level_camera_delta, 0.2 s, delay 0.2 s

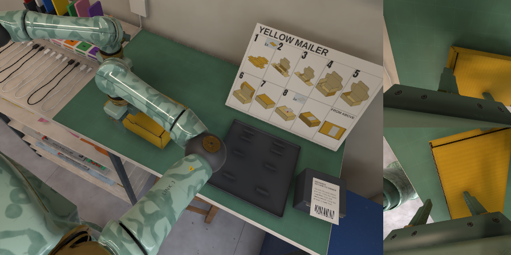R -145 664 448, 6 99 8, 53 -10 84, 76. L -197 664 592, 5 100 -2, 83 -5 -56, 0. Base. Camera 747, 6 84 54, 100 -7 0

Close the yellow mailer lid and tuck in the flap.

R499511500499500500499 L499515500500500502500 B500500500
